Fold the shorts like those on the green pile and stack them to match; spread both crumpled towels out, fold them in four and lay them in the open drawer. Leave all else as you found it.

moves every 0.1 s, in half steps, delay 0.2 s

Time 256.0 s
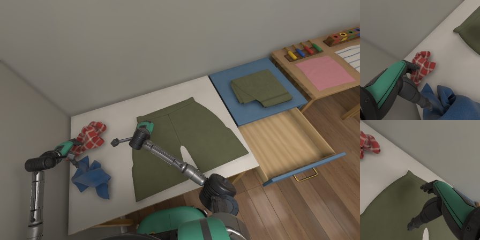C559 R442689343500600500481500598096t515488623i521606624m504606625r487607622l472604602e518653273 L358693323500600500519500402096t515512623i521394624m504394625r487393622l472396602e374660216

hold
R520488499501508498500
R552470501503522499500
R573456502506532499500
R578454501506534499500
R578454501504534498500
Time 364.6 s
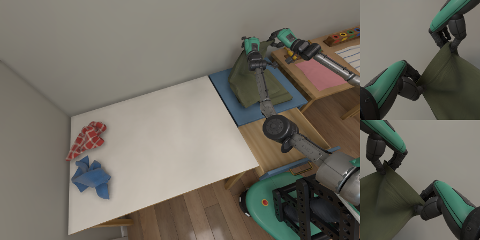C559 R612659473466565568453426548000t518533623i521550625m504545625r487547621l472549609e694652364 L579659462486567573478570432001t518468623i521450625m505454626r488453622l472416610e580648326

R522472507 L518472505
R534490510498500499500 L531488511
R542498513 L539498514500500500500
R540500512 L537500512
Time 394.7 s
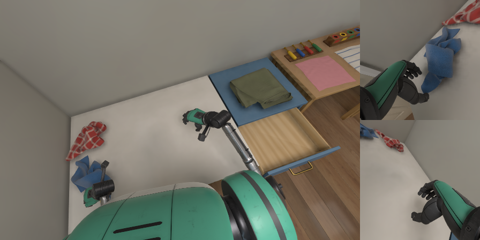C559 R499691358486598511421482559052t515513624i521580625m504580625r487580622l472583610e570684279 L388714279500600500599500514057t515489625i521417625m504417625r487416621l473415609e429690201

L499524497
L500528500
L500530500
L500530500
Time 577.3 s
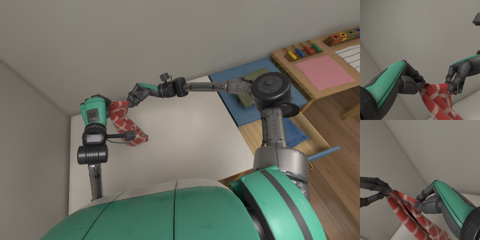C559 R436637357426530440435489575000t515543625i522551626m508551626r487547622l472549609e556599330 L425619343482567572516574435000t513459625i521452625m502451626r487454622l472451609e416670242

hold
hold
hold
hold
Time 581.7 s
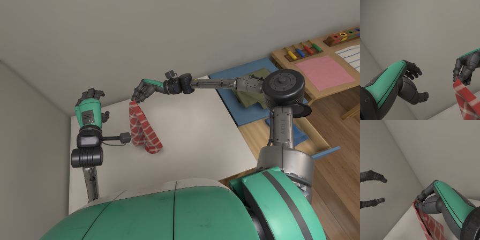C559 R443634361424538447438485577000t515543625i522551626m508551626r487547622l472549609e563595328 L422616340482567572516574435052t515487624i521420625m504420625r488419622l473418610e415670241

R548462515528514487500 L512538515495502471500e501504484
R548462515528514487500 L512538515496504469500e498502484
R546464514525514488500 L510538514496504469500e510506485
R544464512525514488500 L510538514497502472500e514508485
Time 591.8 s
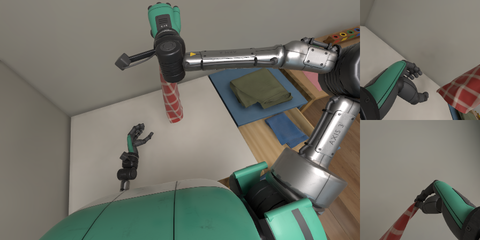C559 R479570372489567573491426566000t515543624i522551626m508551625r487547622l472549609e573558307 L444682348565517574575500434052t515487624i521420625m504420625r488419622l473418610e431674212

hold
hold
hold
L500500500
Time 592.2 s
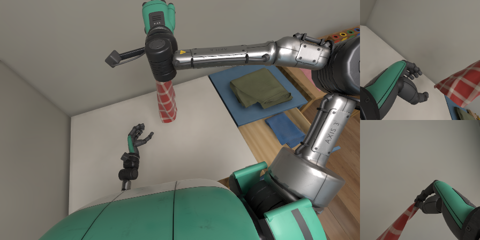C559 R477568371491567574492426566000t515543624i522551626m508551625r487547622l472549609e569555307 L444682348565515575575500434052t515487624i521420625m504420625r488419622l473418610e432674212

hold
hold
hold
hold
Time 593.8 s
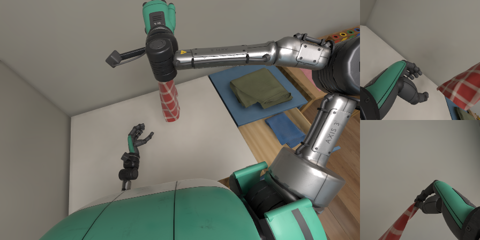C559 R477568371491567574492426566000t515543624i522551626m508551625r487547622l472549609e569555307 L444682348565515575575500434052t515487624i521420625m504420625r488419622l473418610e432674212

hold
hold
hold
hold
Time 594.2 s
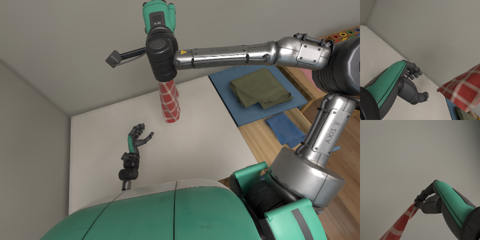C559 R477568371491567574492426566000t515543624i522551626m508551625r487547622l472549609e569555307 L444682348565515575575500434052t515487624i521420625m504420625r488419622l473418610e432674212

hold
hold
hold
hold
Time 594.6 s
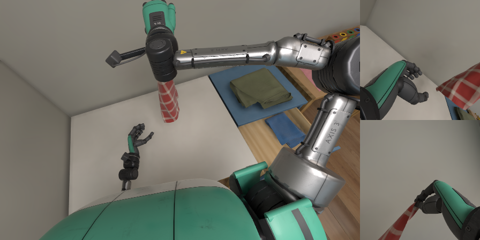C559 R477568371491567574492426566000t515543624i522551626m508551625r487547622l472549609e569555307 L444682348565515575575500434052t515487624i521420625m504420625r488419622l473418610e432674212

hold
hold
hold
hold
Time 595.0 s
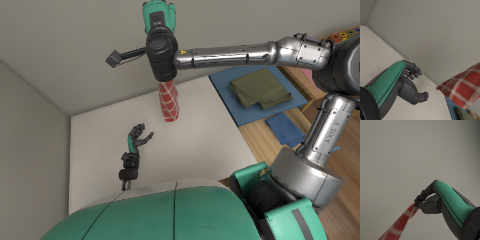C559 R477568371491567574492426566000t515543624i522551626m508551625r487547622l472549609e569555307 L444682348565515575575500434052t515487624i521420625m504420625r488419622l473418610e432674212

hold
hold
hold
hold
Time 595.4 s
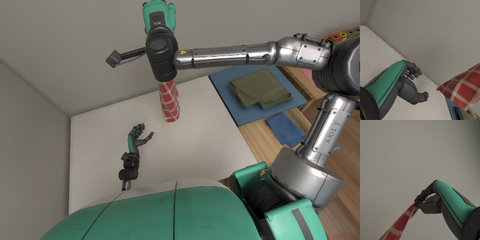C559 R477568371491567574492426566000t515543624i522551626m508551625r487547622l472549609e569555307 L444682348565515575575500434052t515487624i521420625m504420625r488419622l473418610e432674212

hold
hold
hold
hold
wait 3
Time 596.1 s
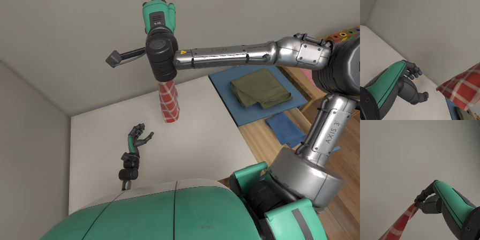C559 R477568371491567574492426566000t515543624i522551626m508551625r487547622l472549609e569555307 L444682348565515575575500434052t515487624i521420625m504420625r488419622l473418610e432674212

hold
hold
hold
L502504501493500488500t500497500i500503500m500503500r500503500l500501499
L505508503487500477500t500495500i500505500m500505500r500505500l500503499
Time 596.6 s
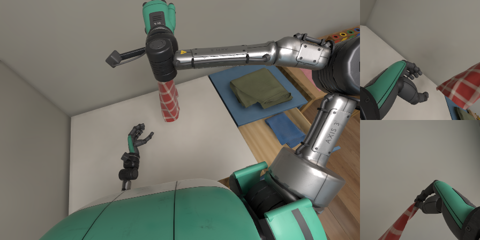C559 R477568371491567574492426566000t515543624i522551626m508551625r487547622l472549609e569555307 L444682348565515575575500434052t515487624i521420625m504420625r488419622l473418610e432674212

L507510504484500470500r500505500l500504500
L507510504484502470500t500499500i500501500m499500500r500504500l500504500
L505510503483502472500t501489499i500505500m500502500e504502508
L505510503483500472500t500499500i500502500m500502500e497502508
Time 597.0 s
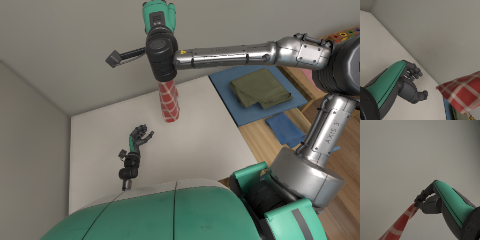C559 R477568371491567574492426566000t515543624i522551626m508551625r487547622l472549609e569555307 L445684349567511573574481435043t515482624i521424625m504424625r488424622l473421609e434675213

L505510503483500472500t500492499i500505499m500503499e490500508
L505510503484500470500t500503500i500499500m500501500e483500508
L505510503485500471500e479500510
L507512504484502473500t500504501e475500510
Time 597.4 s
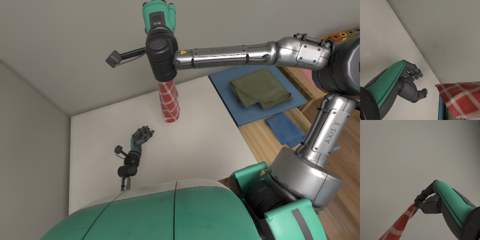C559 R477568371491567574492426566000t515543624i522551626m508551625r487547622l472549609e569555307 L446686350570506572567458438034t515476624i521428625m504426625r488425622l473423609e434675215

L508512503483502472500e473498511
L507510504483502472500e471496512
L505510503484500473500e468496512
L505510503484500473500e466496511
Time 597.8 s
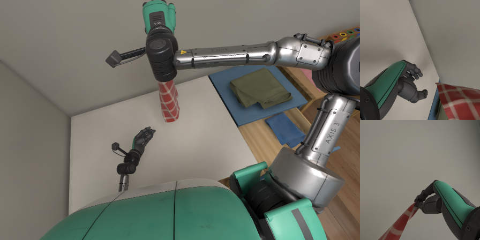C559 R477568371491567574492426566000t515543624i522551626m508551625r487547622l472549609e569555307 L448688351571500571555438445039t515480624i521426625m504426625r488425622l473423609e429675217

L506512502484500470500
L508510503484502470500
L508508503484502473500
L507510504484502473500
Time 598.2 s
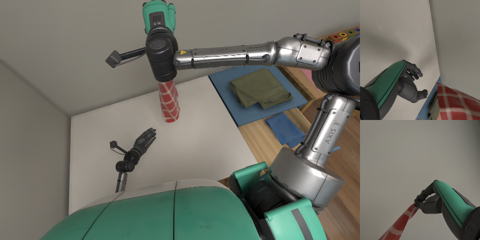C559 R477568371491567574492426566000t515543624i522551626m508551625r487547622l472549609e569556307 L449691351570493571540421453039t515480624i521426625m504426625r488425622l473423609e423674220

L507510504483500472500
L505510503484500470500
L506510502485502471500
L506510502484502473500
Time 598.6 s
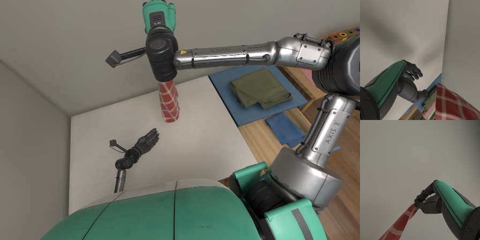C559 R477568371491567574492426566000t515543624i522551626m508551625r487547622l472549609e569555307 L450693352568488572522409464039t515480624i521426625m504426625r488425622l473423609e423674222

L508510503483502472500e486496515
R500500500 L508510503483500472500e473494516
L505510503484500473500e481496514
L510510507487502472500e496498517
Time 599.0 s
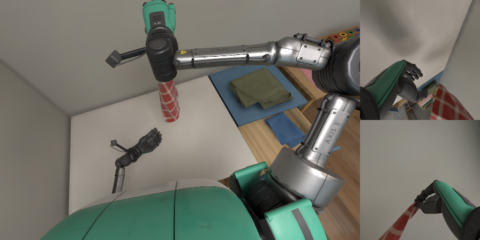C559 R477568371491567574492426566000t515543624i522551626m508551625r487547622l472549609e569555307 L452695353566482573501403475039t515480624i521426625m504426625r488425622l473423609e423674225

L532506521499502476500e502498525
L556504535513500480500e507498536
L565502543521500483500e515498543
L565500543523500484500e529498548
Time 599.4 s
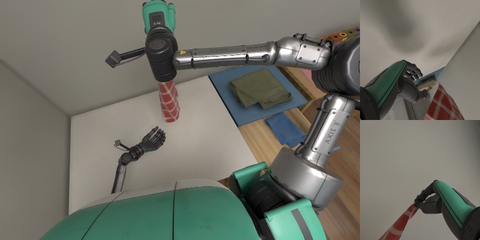C559 R477568371491567574492426566000t515543624i522551626m508551625r487547622l472549609e569555307 L457696356563473573483404480039t515480624i521426625m504426625r488425622l473423609e421673229

L559488538521500483500e546498542
L554476535521498483500e560498537
L551468531523498484500e561496538
L549472527520500484500e549492539
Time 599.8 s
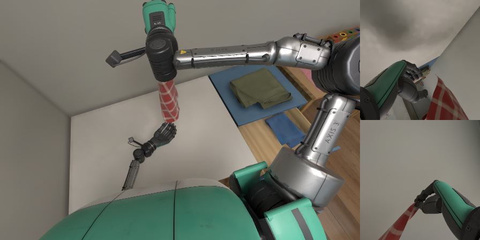C559 R477568372491567574492426566000t515543624i522551626m508551625r487547622l472549609e569555307 L470694364557454568470411465039t515480624i521426625m504426625r488425622l473423609e427673239

L531482518512500489500e526494526
L509492508505500496500
hold
L498498499
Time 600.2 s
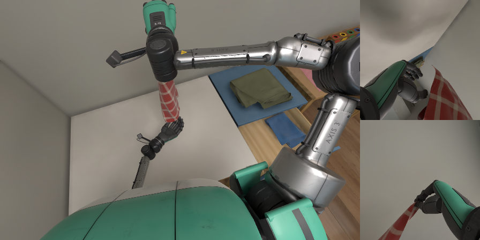C559 R478568372491567574492426566000t515543624i522551626m508551625r487547622l472549609e569555307 L478689369552441562462419455039t515480624i521426625m504426625r488425622l473423609e437672246

hold
hold
L502490501506500494500e504498505
L503478502515500488500e510496511
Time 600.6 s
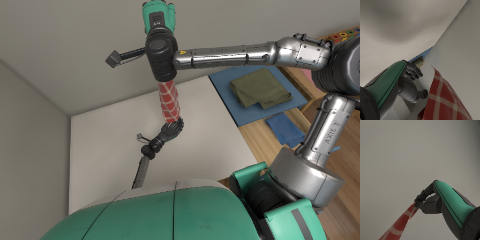C559 R477568371491567574492426566000t515543624i522551626m508551625r487547622l472549609e569555307 L478688369552441561462419455039t515480624i521426625m504426625r488425622l473423609e437672246

L505472503517500485500e512494515
L505472503516500487500e509494515
L507472504518500488500e508494517
L508472503518500488500e507492519
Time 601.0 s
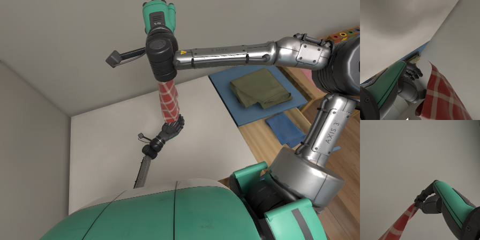C559 R477568372491567574492426566000t515543624i522551626m508551625r487547622l472549609e569555307 L478684369547431555456427448039t515480624i521426625m504426625r488425622l473423609e438671248

L503472502515500488500e500494514
L501470503511500490500e493494510
L501470503507500493500e491496506
L501468503507500493500e491496506
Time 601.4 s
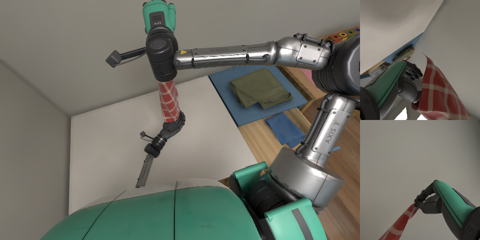C559 R477568372491567574492426566000t515543624i522551626m508551625r487547622l472549609e569556307 L479677369540422547450438440039t515480624i521426625m504426625r488425622l473423609e440669252

L501470503509500494500e490496508
L502474501509500494500e492498509
L502482501e495498504
hold
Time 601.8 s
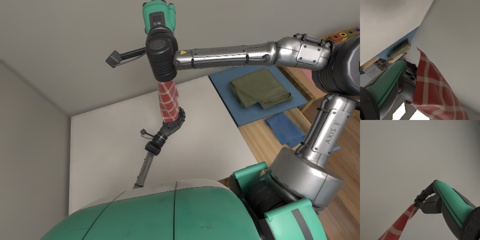C559 R477568371491567574492426566000t515543624i522551626m508551625r487547622l472549609e569555307 L479671370536417542447444437039t515480624i521426625m504426625r488425622l473423609e438669253

hold
hold
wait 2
L501500496t500495500i500504500m500504500r500505500l500505500
L502498494m500505500r500506500
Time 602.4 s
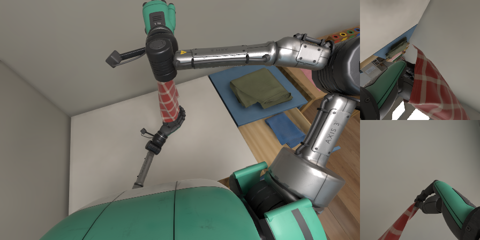C559 R477568371491567574492426566000t515543624i522551626m508551625r487547622l472549609e569555307 L479669370535416541446446436039t515480624i521426625m504426625r488425622l473423609e437668254

L502500494t500495500i500504500m500505500r500506500l500505500e493502496
Lt500495500i500504500m500505500r500506500l500505500e493500500
Lt500496500i500504500m500505500r500506500l500505500
Lt500496500i500504500m500505500r500506500l500505500
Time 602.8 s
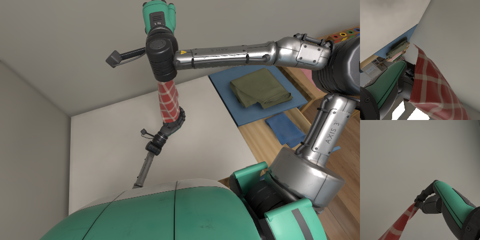C559 R477568371491567574492426566000t515543624i522551626m508551625r487547622l472549609e569555307 L480669369535416542446445436029t515475624i521431625m504431625r488432622l473429609e437669253

Lt500495500i500504500m500505500r500506500l500505500
Li500504500m500505500r500506500l500505500
L500498500t500496500i500504500m500505500r500506500l500505500
Lt500495500i500504500m500505500r500506499l500505500
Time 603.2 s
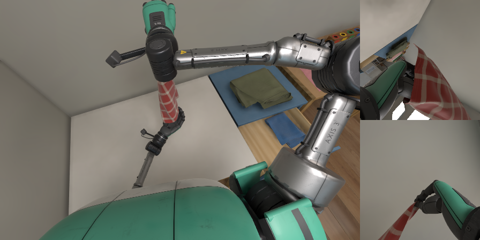C559 R477568372491567574492426566000t515543624i522551626m508551625r487547622l472549609e569555307 L479669369535416541446445436018t515469625i521436625m504438625r488439622l472435609e436669253

Lt499495500i500504500m500505500r500506499l500505500
Lt499495500i500505500m500505500r500506500l500505500
Lt500495500i500505500m500505500l500505500
Lt500495500i500505500m500505500r500505500l500505500
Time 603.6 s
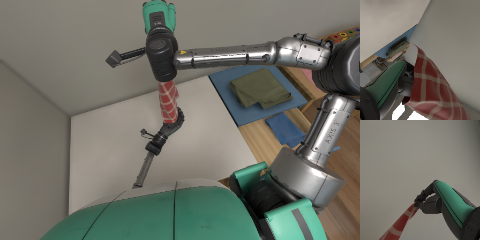C559 R477568372491567574492426566000t515543624i522551626m508551625r487547622l472549609e569555307 L479669369535416541446445436006t515464625i521441625m504444625r488447621l472442609e436669253

Lt500495500i500505500m500505500l500505500
Lt500494500i500505500m500505500l500505500
Lt500493499i500506499m500505499
Lt500492499i500507499
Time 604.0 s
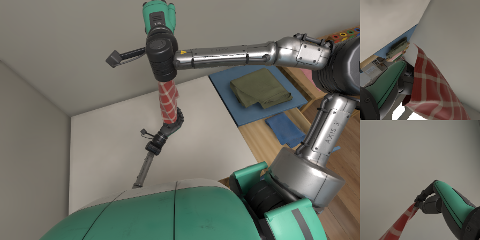C559 R477568372491567574492426566000t515543624i522551626m508551625r487547622l472549609e569555307 L479669369535416541446445436000t515460625i521446626m504449626r487452622l472448609e436669253

Lt501487495i499507497m500505497
Lt503469487i498516493m501511494
Lt506455476i497523489m502514492
Lt507452474i497523488m502515492
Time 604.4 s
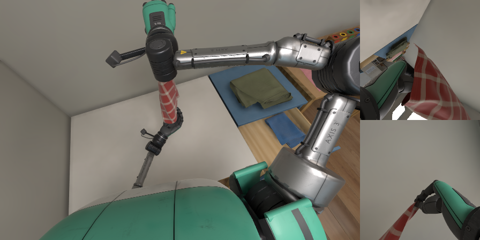C559 R477568372491567574492426566000t515543624i522551626m508551625r487547622l472549609e569555307 L479669369535416541446445436000t514460626i521450625m503450626r488453622l472451609e436669253

hold
Lt506454474m502512493
hold
L499498497
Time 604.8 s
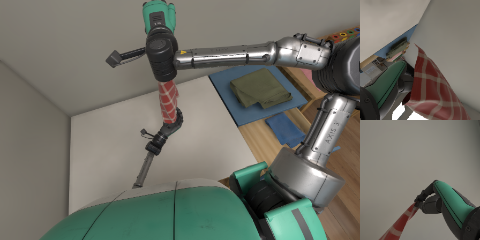C559 R477568372491567574492426566000t515543624i522551626m508551625r487547622l472549609e569555307 L479669369535416541446445436000t516456625i522449626m504452626r488453622l472451609e436669253

R503504499 L501494477493500507500
R506508502 L503488452484500513500
R507510500 L505482434480500516500
R507510500 L503480433482500517500
R508508503 L493484452491498521500
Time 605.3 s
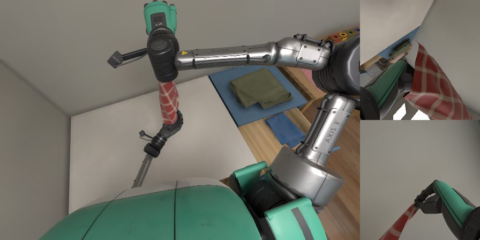C559 R478569372491567574492426566000t515543624i522551626m508551625r487547622l472549609e569556308 L480668365539421546449439439000t516456625i522449626m504452626r487453622l472451609e431672246

R508506505500498500500 L482486474501496524500e446490477
R510506507498496499500 L474488485506494528500e449486486
R511506505498496499500 L473488487505494529500e441480492
R511504502500496500500 L471488486505494529500e436474496
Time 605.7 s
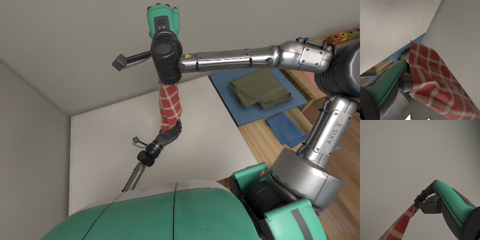C559 R480571372491567574492425566000t515543624i522551626m508551625r487547622l472549609e571557308 L478666354550431553460428443000t516456625i522448626m505452626r488453622l472451609e416671235

R509502501500496500500 L471488486506494528500e432468501
R508502503499496502500 L473488487507494529500e429460506
R508504503500496500500 L474490485506494530500e429452510
R509506504500494500500 L474488485505494529500e426442514
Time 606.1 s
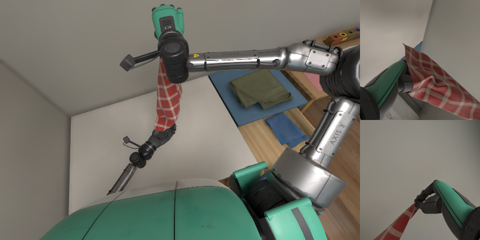C559 R482572373489567573489426566000t515543624i522551626m508551625r487547622l472549609e575559307 L473664351561441553479424439000t516455625i522448626m505452626r488453622l472451609e403666234

R509504504 L474488485505496529500e430434519
R509504504498496499500 L474488485506496528500
R509504504498496499500 L473488487506494528500
R509506504500496500500 L474490485505492529500
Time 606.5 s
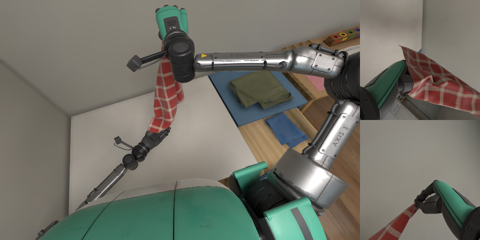C559 R483573374486567573487426566000t515543624i522551626m508551625r487547622l472549609e578562307 L467662348570453554499424435000t516455625i522448626m505452626r488453622l472451609e387654237

R509504504500496500500 L475490486503494528500
R506502502 L484492492502496518500
L492496497
hold
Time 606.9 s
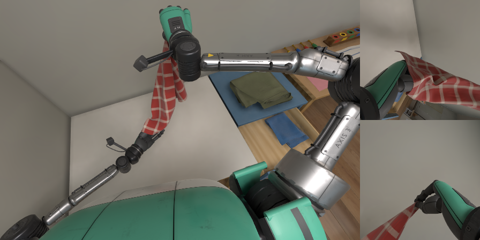C559 R485574375484568572485426566000t515543624i522551626m508551625r487547622l472549609e581564307 L461660345576467556518428433000t516454625i522448626m505452626r488453622l472451609e377640240

hold
hold
hold
hold
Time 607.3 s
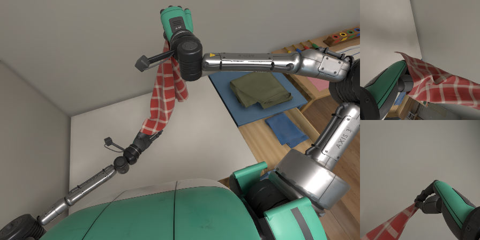C559 R486574375484568572485427566000t515543624i522551626m508551625r487547622l472549609e581564306 L460660345577469556520429432000t516454625i522448626m505452626r488453622l472451609e376638240

hold
hold
hold
hold
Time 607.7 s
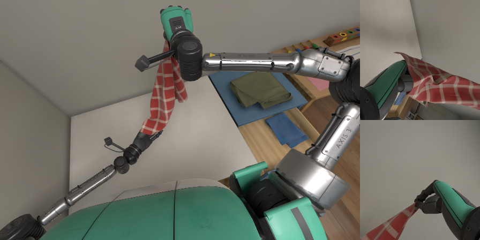C559 R486574375484568572485427566000t515543624i522551626m508551625r487547622l472549609e581564306 L460660345577469556520429432000t516454625i522448626m505452626r488453622l472451609e376638240

hold
hold
hold
hold
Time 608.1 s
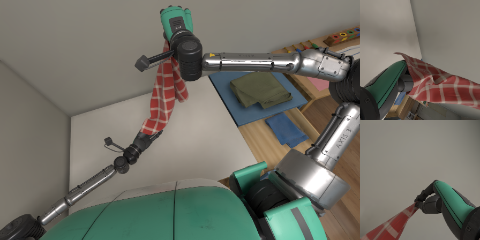C559 R486574375484568572485427566000t515543624i522551626m508551625r487547622l472549609e581564306 L460660345577468556520429432000t516454625i522448626m505452626r488453622l472451609e376638240

hold
hold
hold
hold
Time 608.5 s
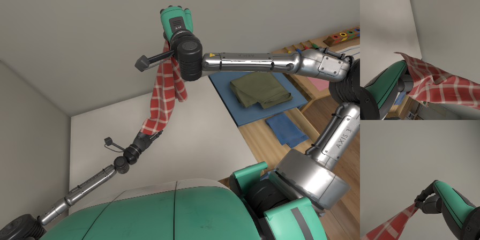C559 R486574375484568572485427566000t515543624i522551626m508551625r487547622l472549609e581564306 L460660345577468556520429432000t516454625i522448626m505452626r488453622l472451609e376638240

hold
hold
hold
hold
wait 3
